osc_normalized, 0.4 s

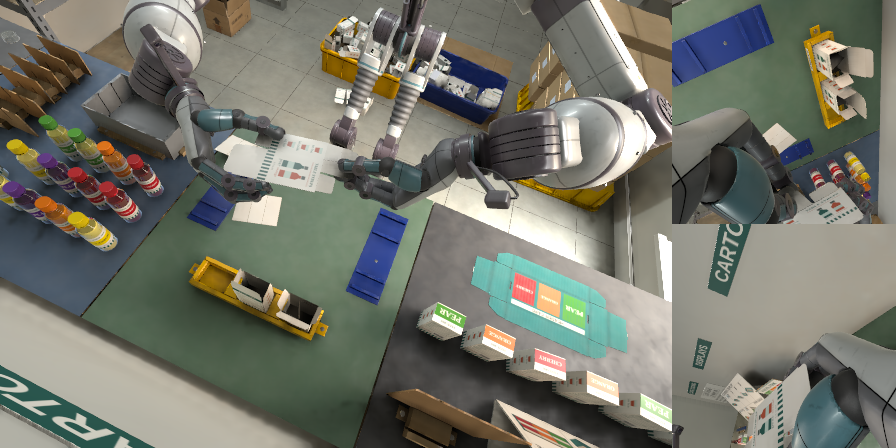R 796 -34 297, -22 98 2, 93 21 -31, 70, tips 21 13 153, 30 103 155, 6 103 154. L 752 94 297, 21 -98 0, 0 0 100, 0, tips 22 -48 153, 30 -63 155, 6 -65 155. Base. Camera 1068 157 711, -46 -9 -88, -41 91 12

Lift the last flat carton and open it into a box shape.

[0.002, 0.004, 0.064, 0.035, -0.163, 0.005, -0.18, 0.000, 0.000, 0.000, 0.000, 0.000, 0.000, 0.000, 0.000, 0.000, 0.000, 0.000, 0.000, 0.000, 0.000, 0.000, 1.00, 0.000, 0.000, 0.000, 0.000, 0.000, 0.000, 0.000, 0.000, 0.000, 0.000, 0.000, 0.000]
